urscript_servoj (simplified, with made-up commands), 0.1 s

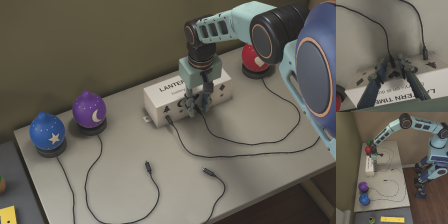R joints -17 66 -1 64 1 46 0, 653 180 48, 6 1 -100, -28 96 0, 32. Torso joints 375. Base. Camera -324 402 1133, 66 -9 -74, -18 -98 -3
servoj([-0.2899, 1.1553, -0.0126, 1.1239, 0.0092, 0.8009, -0.0028])
rq_move(196)
set_torso([0.375])
set_base([0.000, 0.000, 0.0000])

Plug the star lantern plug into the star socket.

servoj([-0.2895, 1.1559, -0.0124, 1.1224, 0.0092, 0.8019, -0.0032])
